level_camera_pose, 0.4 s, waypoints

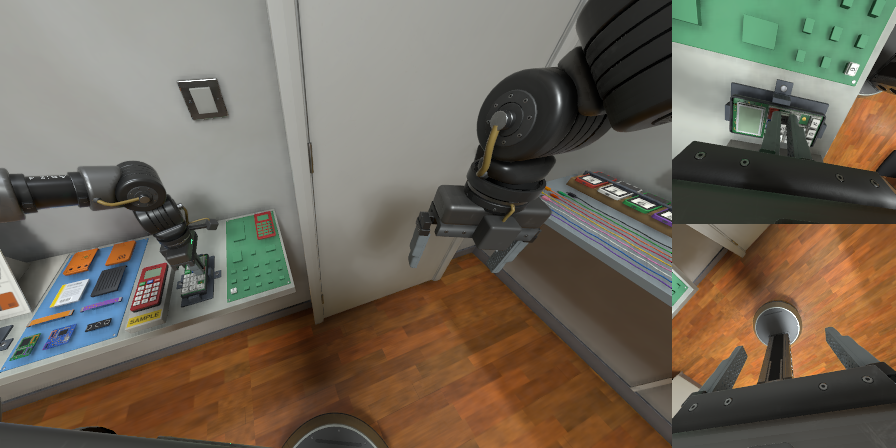R 180 274 208, 0 100 0, 100 0 -7, 110. L -397 539 381, 0 100 0, 34 0 -94, 10. Camera 595, 0 69 73, 100 0 0
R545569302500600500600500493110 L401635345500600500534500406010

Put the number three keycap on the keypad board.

L401636345500600500534500406000
